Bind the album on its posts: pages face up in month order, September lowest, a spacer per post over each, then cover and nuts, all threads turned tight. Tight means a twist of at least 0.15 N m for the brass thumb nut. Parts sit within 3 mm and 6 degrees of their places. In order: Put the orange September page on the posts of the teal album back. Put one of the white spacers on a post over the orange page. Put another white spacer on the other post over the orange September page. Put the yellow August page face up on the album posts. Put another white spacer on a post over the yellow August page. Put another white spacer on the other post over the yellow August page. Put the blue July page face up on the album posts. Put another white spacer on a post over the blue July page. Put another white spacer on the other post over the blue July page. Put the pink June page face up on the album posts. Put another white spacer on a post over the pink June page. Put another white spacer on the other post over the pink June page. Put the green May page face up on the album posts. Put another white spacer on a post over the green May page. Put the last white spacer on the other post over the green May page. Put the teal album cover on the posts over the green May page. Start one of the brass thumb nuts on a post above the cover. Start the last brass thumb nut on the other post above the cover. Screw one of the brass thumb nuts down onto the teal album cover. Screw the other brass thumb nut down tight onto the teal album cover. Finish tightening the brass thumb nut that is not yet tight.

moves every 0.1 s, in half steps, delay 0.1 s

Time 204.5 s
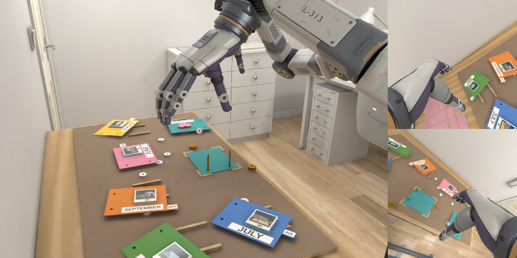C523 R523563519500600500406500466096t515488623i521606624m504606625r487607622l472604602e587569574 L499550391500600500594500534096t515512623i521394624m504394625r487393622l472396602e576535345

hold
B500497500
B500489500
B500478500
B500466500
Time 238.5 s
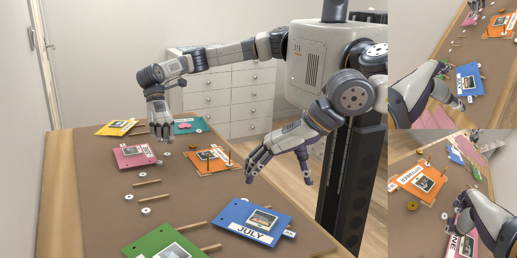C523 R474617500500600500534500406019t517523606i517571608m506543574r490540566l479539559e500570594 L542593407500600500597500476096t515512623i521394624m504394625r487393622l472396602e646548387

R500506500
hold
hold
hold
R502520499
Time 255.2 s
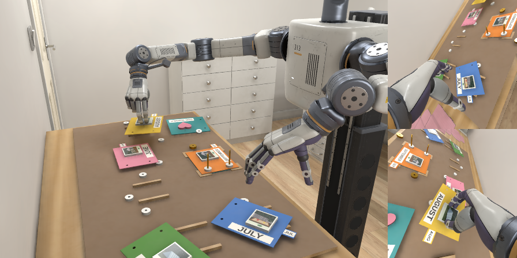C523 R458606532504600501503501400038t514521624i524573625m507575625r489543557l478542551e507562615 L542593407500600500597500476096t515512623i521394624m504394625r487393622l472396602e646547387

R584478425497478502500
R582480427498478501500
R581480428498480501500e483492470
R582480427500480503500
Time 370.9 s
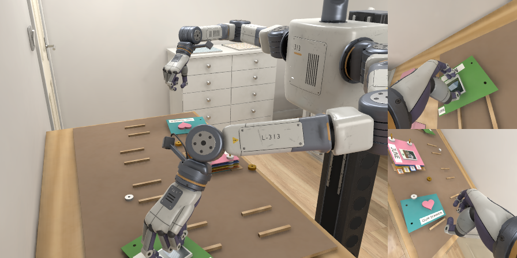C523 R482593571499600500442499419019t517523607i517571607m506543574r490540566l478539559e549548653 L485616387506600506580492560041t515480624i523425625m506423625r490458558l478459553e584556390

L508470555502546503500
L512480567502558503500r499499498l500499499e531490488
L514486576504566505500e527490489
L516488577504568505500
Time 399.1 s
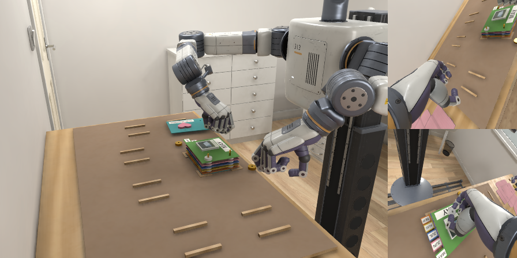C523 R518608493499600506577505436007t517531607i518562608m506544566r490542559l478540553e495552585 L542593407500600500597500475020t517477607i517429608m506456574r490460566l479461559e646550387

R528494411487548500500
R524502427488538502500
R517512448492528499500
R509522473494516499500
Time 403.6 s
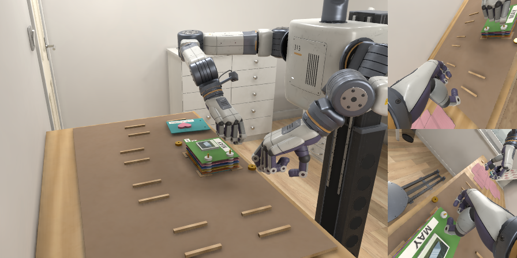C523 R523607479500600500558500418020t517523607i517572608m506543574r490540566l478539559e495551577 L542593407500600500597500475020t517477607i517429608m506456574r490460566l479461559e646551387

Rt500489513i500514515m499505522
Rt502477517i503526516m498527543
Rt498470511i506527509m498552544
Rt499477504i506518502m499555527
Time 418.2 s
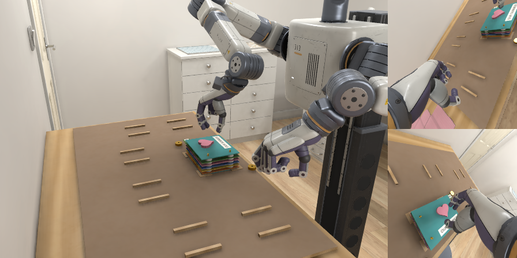C523 R512599490502600501416501554036t515521624i524572625m506572625r490540566l479539559e508514544 L542593407500600500597500475020t517477607i517429608m506456574r490460566l479461559e646550387

R526510487498436501500
R526510487500434500500
R526510487500436500500
R524510488497436500500e496492524
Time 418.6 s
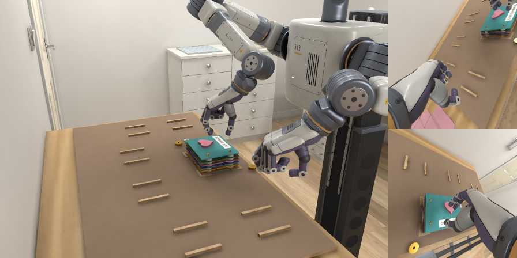C523 R517601487501600501400501509037t515521625i524573625m506572625r490540566l478539559e507513548 L542593407500600500597500475020t517477607i517429608m506456574r490460566l479461559e646550387

R524510488497436500500
R524508488499436498500
R526510487499436498500
R526510487499436498500e491504530
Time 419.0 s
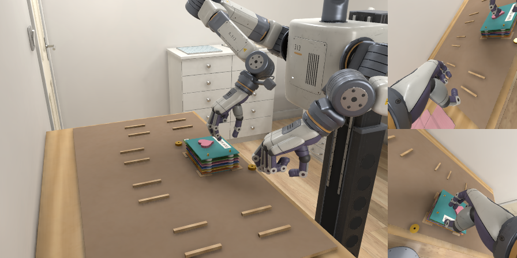C523 R523603484501600501410501457037t515521625i524573625m506572625r490540566l478539559e506513553 L542593407500600500597500475020t517477607i517429608m506456574r490460566l479461559e646550387

R526510487498434501500e488508533
R524508488498434501500e478532543
R524510488499436498500e475538546
R524510488499436498500e485522535
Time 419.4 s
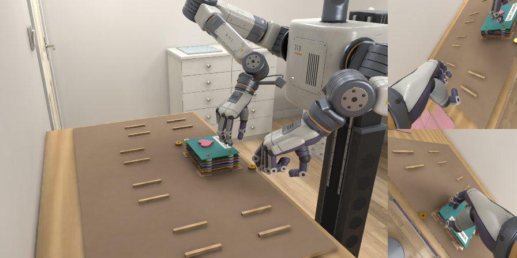C523 R528605481501600501435501424037t515521625i524573625m506572625r490540566l478539559e502518561 L542593407500600500597500475020t517477607i517429608m506456574r490460566l479461559e646551387

R526510487498434501500e493504526
R526510487498434501500e498500517
R524510486500436500500e502492509
R524510488499436498500e509480498
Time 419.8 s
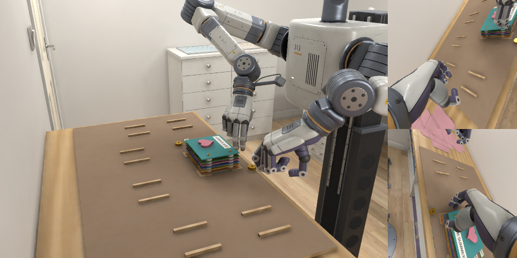C523 R533607479500600500477500403037t515521625i524573625m506572625r490540566l478539559e501518564 L542593407500600500597500475020t517477607i517429608m506456574r490460566l479461559e646550387

R524512488499436498500e516470482
R524510488500438500500e517472473
R521514488500446500500e512486470
R517520489500456500500e504502473
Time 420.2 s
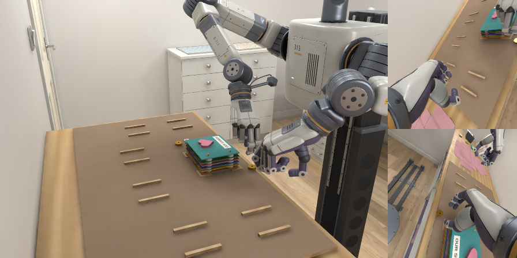C523 R539610476500600500524500403037t515521625i524573625m506572625r490540566l478539559e504513560 L542593407500600500597500475020t517477607i517429608m506456574r490460566l479461559e646551387

R511524494498472501500e492526486
R506526498500486500500e482542499
R500518500500494500500
hold
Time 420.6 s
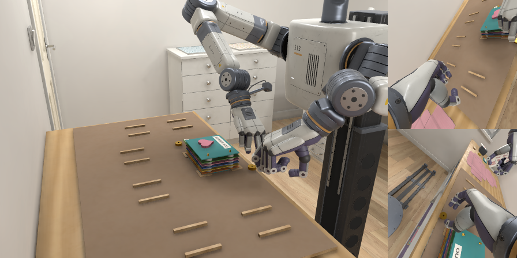C523 R540615475500600500534500406037t515521625i524573625m506572625r490540566l478539559e502518558 L542593407500600500597500475020t517477607i517429608m506456574r490460566l479461559e646551387

hold
hold
hold
hold
R501518504499500498500e486532508
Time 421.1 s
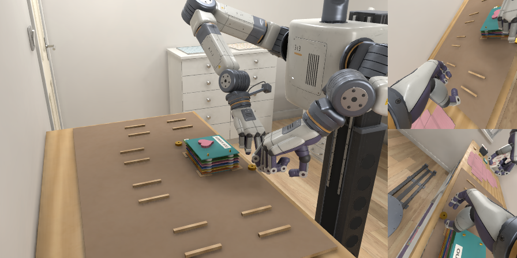C523 R540615475500600500534500406037t515521625i524573625m506572625r490540566l478539559e502519558 L542593407500600500597500475020t517477607i517429608m506456574r490460566l479461559e646551387

R502534506e477560513
R501540504e479560509
R498536501
R500528500
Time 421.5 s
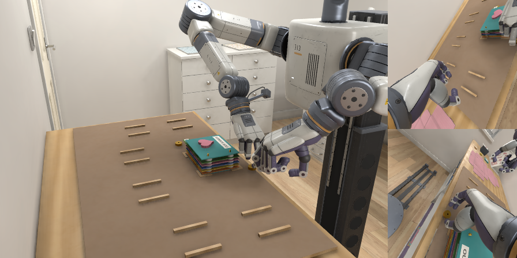C523 R540622476500600500534499406037t515521625i524573625m506572625r490540566l478539559e498529560 L542593407500600500597500475020t517477607i517429608m506456574r490460566l479461559e646550387

R500518500
R500508500
Rt500506500i500496500m500496500
hold
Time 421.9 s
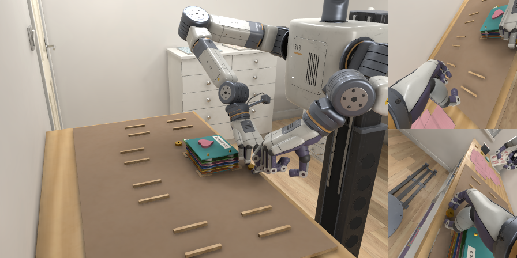C523 R540624476500600500534500406036t515521625i524572625m506572625r490540566l478539559e498531560 L542593407500600500597500475020t517477607i517429608m506456574r490460566l479461559e646550387

Ri500496500m500496500
Rt500507499i500496500m500496500
Rt500507499i500496500m500496500
Ri500496500m500496500
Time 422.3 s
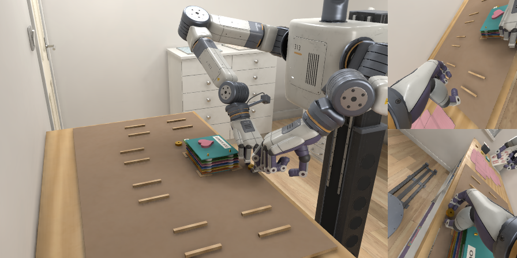C523 R540624476500600500534500406030t515522625i524567625m506567625r490540566l478539559e498531559 L542593407500600500597500475020t517477607i517429608m506456574r490460566l479461559e646550387

Rt500507499i500496500m500496500
Ri500496500m500496500
Rt500508499i500496500m500495500
Ri500495500m500495500
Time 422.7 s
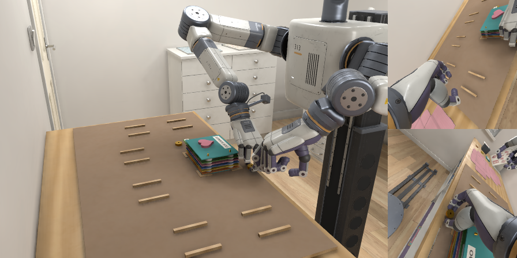C523 R540624476500600500534500406024t515523625i524562625m506562625r490540566l478539559e498531559 L542593407500600500597500475020t517477607i517429608m506456574r490460566l479461559e646550387

Ri500495500m500495500
Rt500509499i500495500m500495500
Ri500495500m500495500
Rt500507499i500499500m500499500
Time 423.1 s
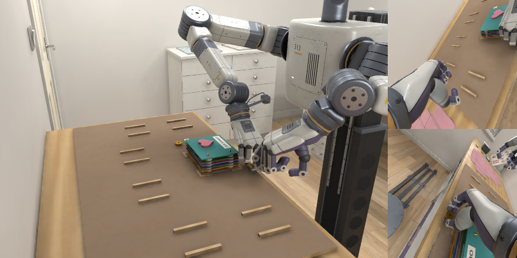C523 R540624476500600500534500406019t515523625i524557626m506557626r490540566l478539559e498531559 L542593407500600500597500475020t517477607i517429608m506456574r490460566l479461559e646550387

Rt501512498i499498499m500498499r500500499l500500499
Rt501516496i499497498m500497497r500500497l501500497
Rt501517496i499496498m500496497
Rt501518496i499494498m500495498r500500497
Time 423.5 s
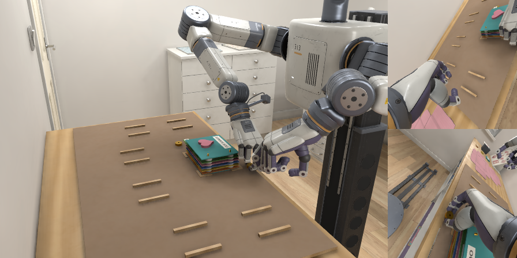C523 R540624477500600500534500406017t515524625i524557625m506556625r490540563l479539557e498531559 L542593407500600500597500475020t517477607i517429608m506456574r490460566l479461559e646550387

Rr500500497l501500498
Rl500500498
Rr500500497l500500498
R500502497r500500497l500500498
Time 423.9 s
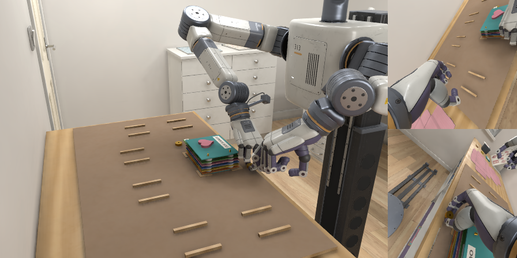C523 R540624476500600500534500406017t515524625i524556625m506556625r490540560l479539555e498531559 L542593407500600500597500475020t517477607i517429608m506456574r490460566l479461559e646550387

R500492497
R500474497r500501498l500501498
R500450500500498500500m499493497
R497434500500494500500
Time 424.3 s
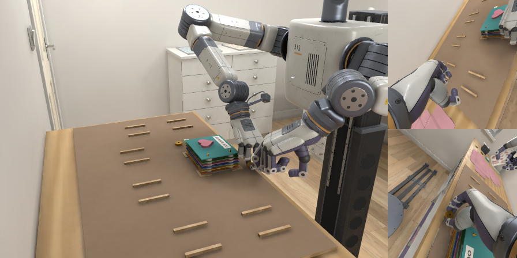C523 R540619476500600500535500406016t515525625i524557626m506557626r490540558l479540552e499526560 L542593407500600500597500475020t517477607i517429608m506456574r490460566l479461559e646550387

R490432497498486501500r499501499l500501499e507466528
R483440498500476500500e489514544
R476454499502464499500e475566546
R466468499500448500500r500502499l500501499e474592531
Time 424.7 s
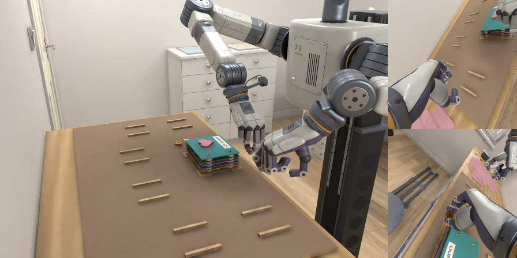C523 R537606476500600500549500413016t515526625i524557626m506556626r490541557l478541551e498527567 L542593407500600500597500475020t517477607i517429608m506456574r490460566l479461559e646551387

R460484498500436500500e481592508
R458490498500432500500e489576486
R458494495500430500500e495558465
R458496495500430500500e503538452 Le500500500
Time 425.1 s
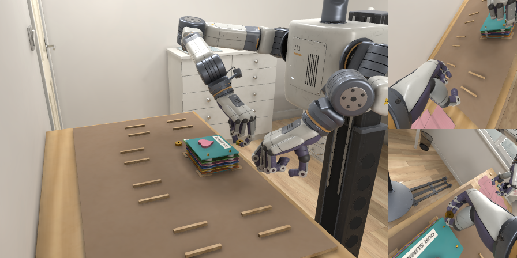C523 R529603476500600500580500440016t515526625i524557626m506556626r490543556l478542551e495543566 L542593407500600500597500475020t517477607i517429608m506456574r490460566l479461559e646550387

R458498495500430500500e507528441
R456496497500430500500e511516437 Le500506500
R456494497501432502500e515506432
R458496498501432502500e518506429
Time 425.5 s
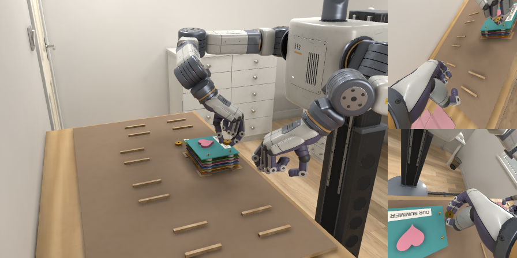C523 R520602475501600499599499486016t515526625i524557626m506556626r490543556l478542551e497547553 L542593407500600500597500475020t517477607i517429608m506456574r490460566l479461559e646551387

R458494495500432503500e522496431
R459500497500434503500e524496437
R462504497501442502500e524502440
R472510497501456502500e519500454
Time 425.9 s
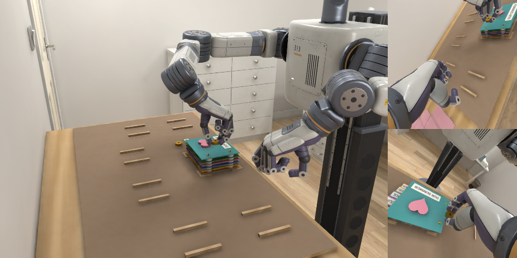C523 R511602474501600499593499538016t515526625i524557626m506556626r490543556l478542551e502548540 L542593407500600500597500475020t517477607i517429608m506456574r490460566l479461559e646551387

R482522499500472503500
R490528500500486503500
R496524501
hold
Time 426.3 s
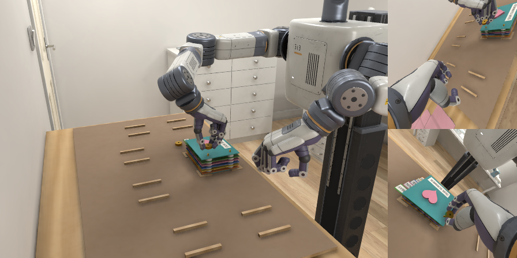C523 R508606474501600500587500550016t515526625i524557626m506556626r490543556l478542551e504550536 L542593407500600500597500475020t517477607i517429608m506456574r490460566l479461559e646550387

R500502500501500502500
hold
hold
hold
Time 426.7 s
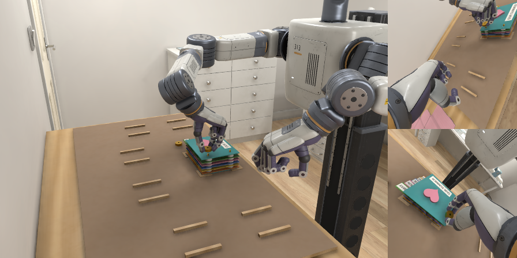C523 R508607474500600500587500550016t515526625i524557626m506556626r490543556l478542551e504550536 L542593407500600500597500475020t517477607i517429608m506456574r490460566l479461559e646550387

R501504502
R503506500
R503508500
R501506502
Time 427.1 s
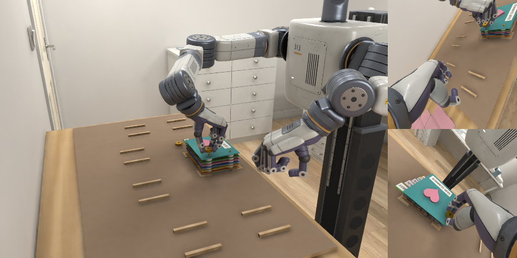C523 R508608474500600500587500550016t515526625i524557626m506556626r490543556l478542551e504550536 L542593407500600500597500475020t517477607i517429608m506456574r490460566l479461559e646550387

R501504502
hold
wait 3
R500504500
R499508498
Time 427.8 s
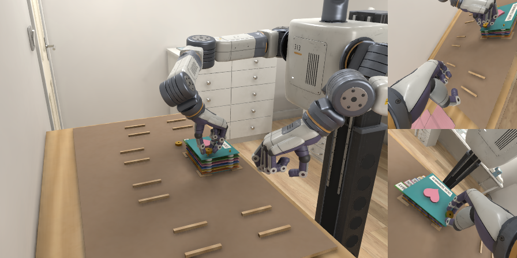C523 R509609474500600500587500550016t515526625i524557626m506556626r490543556l478542551e503551536 L542593407500600500597500475020t517477607i517429608m506456574r490460566l479461559e646550387

R499512498i498492497m500493496
R500510500
hold
R500502500
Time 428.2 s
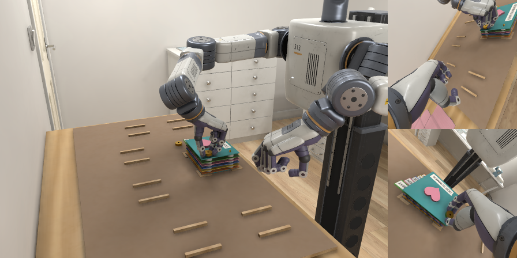C523 R508611474500600500587500550016t515525625i524557625m506556625r490543556l478542551e504552536 L542593407500600500597500475020t517477607i517429608m506456574r490460566l479461559e646550387

hold
hold
R500500500500528500500
R500502497500558500500e481502543
R500502497499588498500
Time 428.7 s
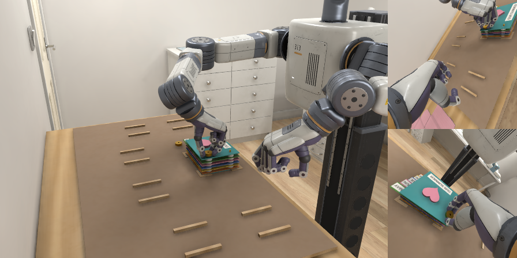C523 R508611474500600500595500532016t515526625i524557625m506556625r490543556l478542551e502552540 L542593407500600500597500475020t517477607i517429608m506456574r490460566l479461559e646551387

R499502496500606500500e468500592
R499502496500616500500
R499502496498620501500e475484610
R496502495497616500500
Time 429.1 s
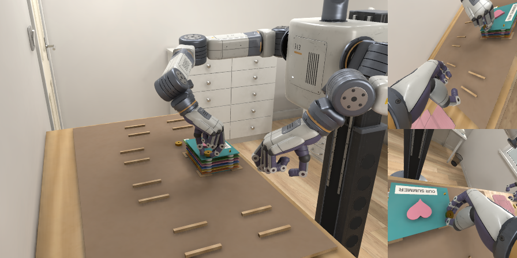C523 R508611473499600501589501454016t514526625i524557625m506556625r490543556l478542551e496551559 L542593407500600500597500475020t517477607i517429608m506456574r490460566l479461559e646550387

R495500497497612500500e492452583
R496500498497594500500e500432554
R496500498497576500500e507418525
R499500498499564498500
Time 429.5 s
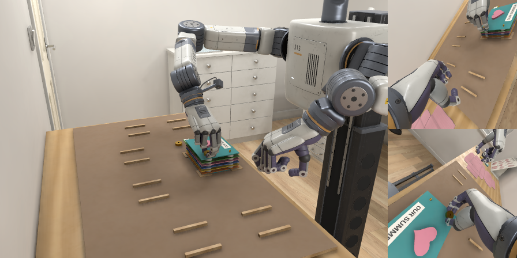C523 R508611472500600500538500407016t514526625i524557625m506557625r490543556l478542551e496538571 L542593407500600500597500475020t517477607i517429608m506456574r490460566l479461559e646551387

R499500498500560500500
R499502498500554500500e530396463
R497500500500546500500
R498500501500540500500e530434461
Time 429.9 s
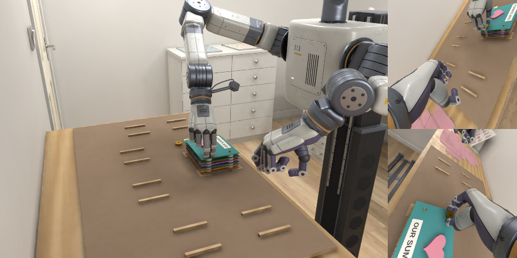C523 R507611472500600500500500400016t514526625i524557625m506557625r490543556l478542551e501518565 L542593407500600500597500475020t517477607i517429608m506456574r490460566l479461559e646551387

R498502501502540499500e510480487
R498502501500542497500e489524512
R498502501499544498500e478550520
R497502500500562500500t504515497
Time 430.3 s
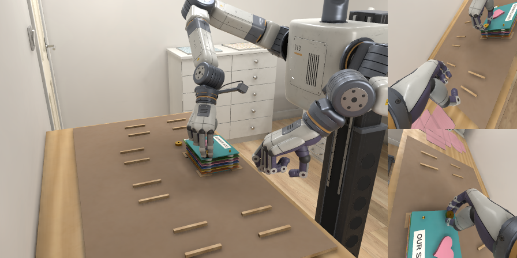C523 R507611472500600500467500406016t514526625i524557625m506557625r490543556l478542551e501519566 L542593407500600500597500475020t517477607i517429608m506456574r490460566l479461559e646551387

R496500501501584502500
R496500501500600500500e500524452
R497502502500610500500
R497500502500618500500e518514407
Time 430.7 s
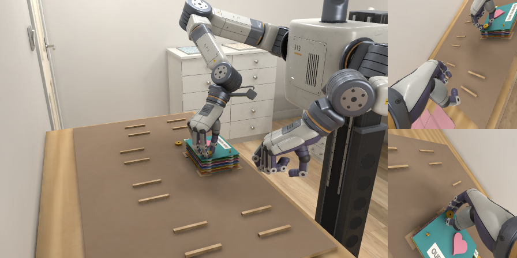C523 R506611473500600499412500452016t515525625i524557625m506556625r490543556l478542551e500525557 L542593407500600500597500475020t517477607i517429608m506456574r490460566l479461559e646551387

R498500504501622502500
R499500506503624500500e526522405
R501500504502622499500e517558422
R502500503502620499500e503608446
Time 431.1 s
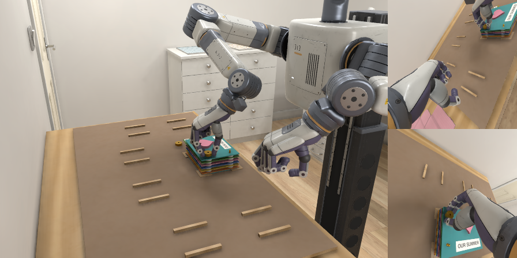C523 R506610473499600499407500536016t515525625i524557625m506557625r490543556l478542551e504531539 L542593407500600500597500475020t517477607i517429608m506456574r490460566l479461559e646551387

R502500506502616499500e503628456
R503502507502604499500e513582462
R504502505502578499500e516526469
R504500502502550499500e513498477
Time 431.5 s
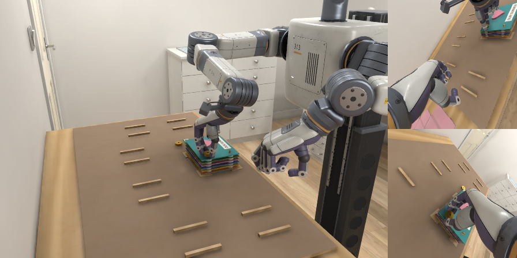C523 R506611474499600499444500583016t515525625i524557625m506556625r490543556l478542551e506548532 L542593407500600500597500475020t517477607i517429608m506456574r490460566l479461559e646550387

hold
R501500502500508497500
hold
R501500502502500499500
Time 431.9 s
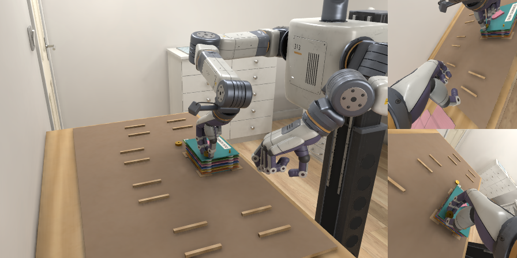C523 R507611474500600499454501589016t516525625i524557625m506556625r490543556l478542551e506547530 L542593407500600500597500475020t517477607i517429608m506456574r490460566l479461559e646550387

Rt500509498i499496499m500497499
Rt500501500i500499500m500499500
Rt500498500i500502500m500502500
Rt500496500i500504500m500504500
Rt499493499i501512499m500512499r500499502l500499501
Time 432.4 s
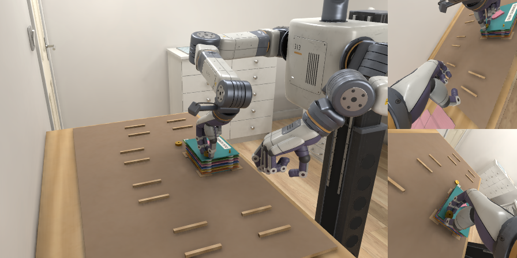C523 R507610474500600500453500588021t516522626i524559626m506558625r490543556l478542551e506547530 L542593407500600500597500475020t517477607i517429608m506456574r490460566l479461559e646550387

Rt499496499i500511500m500511500r500497503l500499503
Rt499502499i499507500r500498506l500498503
Rt500506500r500499504l501498506
Rt500505500r500500503l501499504
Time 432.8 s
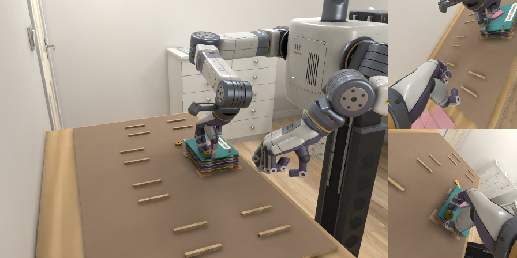C523 R507611474500600500453500588034t515520625i524569626m506569625r490540561l478540554e506547530 L542593407500600500597500475020t517477607i517429608m506456574r490460566l479461559e646550387

Rt500503500i500499500r500500502
Rr500500502l500500502
Rt500502500r500500502
Rr500500502
Rt500502499r500500502l501500501 Li499499501
Rt499503499 Lt501504507i499493509m500500509
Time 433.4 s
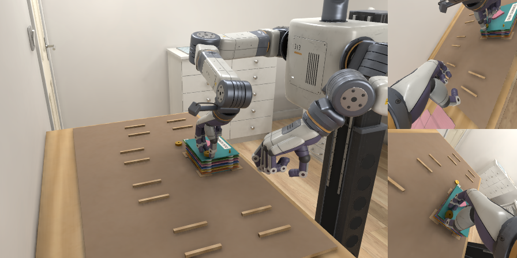C523 R507611474500600500453500588030t515524624i524569626m506569625r490540565l479539559e506547530 L542593407500600500597500475020t517478607i517428609m506456575r490460566l479461559e646550387

Rr500500501 Lt500516516i501481517m499489532
Lt500527516i505472514m499460547
Lt499528509i505475506m500447539
Lt499518501i506487500m501451517
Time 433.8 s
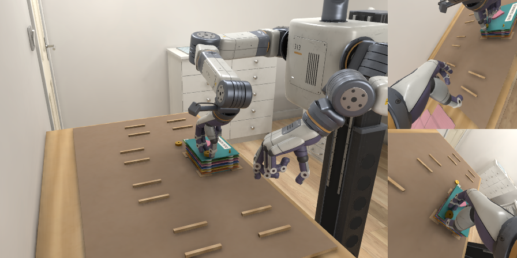C523 R507611474500600500453500588030t515524624i524569626m506569625r490540566l479539559e506547530 L542593407500600500597500475087t517506624i521396625m505413625r490460566l479461559e646550387

Rt500503500 Lt498508499i503495499m501472502
Lt498504499i502499500
Lm501495500
R498500501
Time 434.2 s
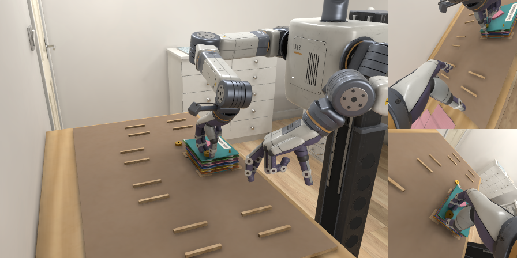C523 R507611474500600500453500588029t515524625i524569626m506569625r490540566l479539559e506547530 L542593407500600500597500475096t515512623i523394624m506394625r490460566l479461559e646550387

R498488501t500500499i500503500m500503500 L493500511t500490501i500512501m500512500
R498464501e501466502 L483502534t500489501m500512500
R498444507500496500500t500500499m500502500e501444507 L469504561500498500500t500486501i500512500m500511500
R495434517500490500500t500498500e496436521 L457506583t500488500i500511500m500512500
